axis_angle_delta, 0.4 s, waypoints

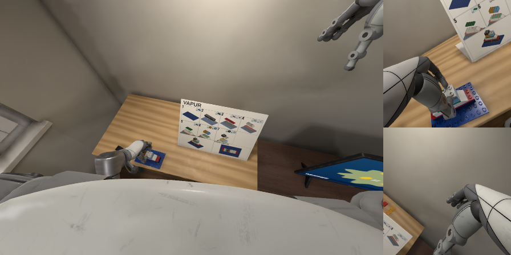R 510 -320 575, -1 -1 -100, 100 0 -1, 104, tips 9 -10 133, 25 112 135, 7 113 135, -11 113 131. L 333 257 87, -1 -16 -99, -99 16 -2, 13, tips 16 -30 122, 18 -71 124, 7 -48 68, -11 -46 61. Base. Head 6 60. Camera 149 7 765, 48 5 -88, 10 -100 0

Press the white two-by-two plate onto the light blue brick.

right position: 0.0 0.0 0.0
left position: 0.0 -0.1 -0.9; gripper: 0.0; thumb: 0.2 -1.7 -0.5; index: 0.3 1.6 -0.7; middle: 0.0 0.0 0.0; ring: 0.0 0.0 -0.1
base: 0.0 0.0 0.0
